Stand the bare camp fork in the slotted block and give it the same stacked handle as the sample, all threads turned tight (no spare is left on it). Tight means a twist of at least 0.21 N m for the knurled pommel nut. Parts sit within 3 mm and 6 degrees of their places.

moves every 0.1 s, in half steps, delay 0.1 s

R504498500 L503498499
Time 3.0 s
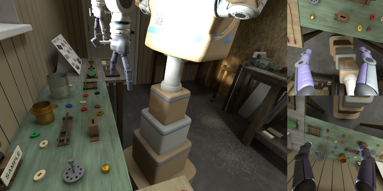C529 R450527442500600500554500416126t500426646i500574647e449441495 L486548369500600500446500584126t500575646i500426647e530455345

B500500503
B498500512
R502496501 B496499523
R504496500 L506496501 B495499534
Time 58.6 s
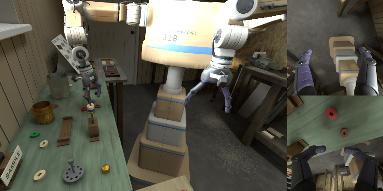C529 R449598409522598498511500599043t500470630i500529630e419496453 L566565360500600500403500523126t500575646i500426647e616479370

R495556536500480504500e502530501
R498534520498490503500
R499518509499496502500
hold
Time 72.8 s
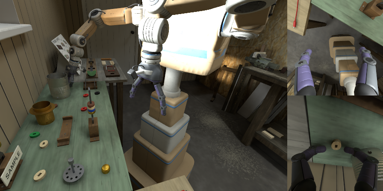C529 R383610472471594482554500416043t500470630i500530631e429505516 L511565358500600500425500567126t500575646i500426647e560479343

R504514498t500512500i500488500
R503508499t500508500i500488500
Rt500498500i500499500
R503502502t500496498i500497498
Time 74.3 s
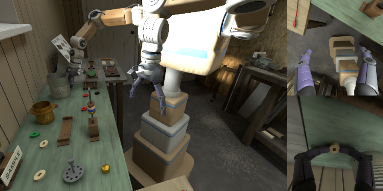C529 R383612471472594481555500416021t500479629i500517630e429506515 L511565358500600500425500567126t500575646i500426647e560479343

R517410478500480500500t500504499i500494498
R519398474500478500500i500493498
R520392472500476500500t500505498i500492496
R523390472501476498500i500491496
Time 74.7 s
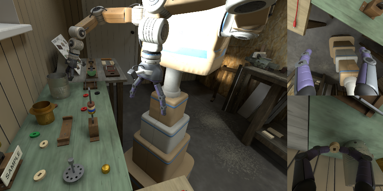C529 R386595467473594477565500424021t500479629i500517631e431500522 L511565358500600500425500567126t500575646i500426647e560479343

R525394468501474498500t500506498i500490496
R532402456501472498500
R542410443501472498500e491468476
R552432429501472498500e484466459
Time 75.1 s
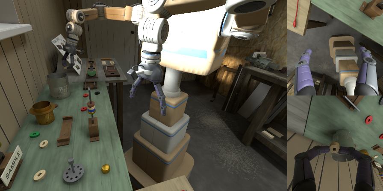C529 R391574460478594473578500437021t500479630i500517631e432495524 L511565358500600500425500567126t500575646i500426647e560479343

R558450418500472500500
R563468414500472500500
R567478412501472498500t500504498i500493497
R567482412501474498500t500503499i500495498
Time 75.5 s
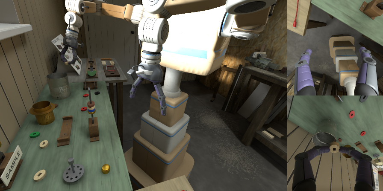C529 R403563443484594469589501454021t500479630i500517631e429489515 L511565358500600500425500567126t500575646i500426647e560479343

R566482409500474500500
R566482409498474499500e492480422
R568482410498472499500e498476416
R566482413500474500500
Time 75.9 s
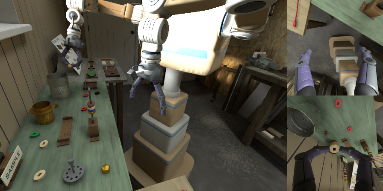C529 R416560424490594467596500472021t500479630i500517631e426485499 L511565358500600500425500567126t500575646i500426647e560479343

R567482412500474500500
R566484413498474499500
R564484412498474499500
R565482411498474499500
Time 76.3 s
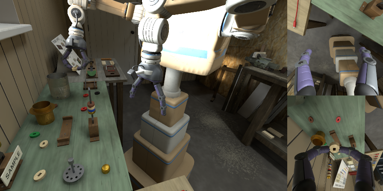C529 R428557407496594467599500489021t500479630i500517631e428481481 L511565358500600500425500567126t500575646i500426647e560479343

R566482409500474500500
R566482413499474502500e541488408
R567482412499474502500e549486411
R567482412497474501500e555492412
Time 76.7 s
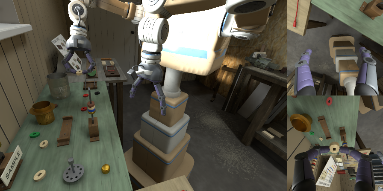C529 R443554386504594467599500510021t500479630i500517631e434479462 L511565358500600500425500567126t500575646i500426647e560479344

R564484412498476499500e563494414
R556494426498478499500
R544500443497482501500
R527510465499490502500t500504498i500494497
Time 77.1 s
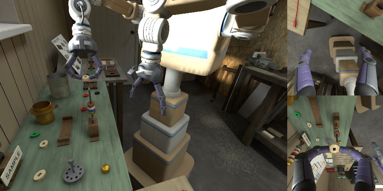C529 R457552368510594468596499528021t500479630i500517631e447477445 L511565358500600500425500567126t500575646i500426647e560479344

R512514486499496502500t500505498i500493496
Rt500503499i500495498
R500502504
hold
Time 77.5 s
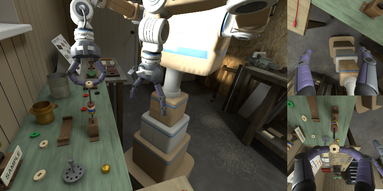C529 R460555363511594468594500533021t500479630i500517631e452479440 L511565358500600500425500567126t500575646i500426647e560479343

hold
R502498504
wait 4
R500498504
R499498506
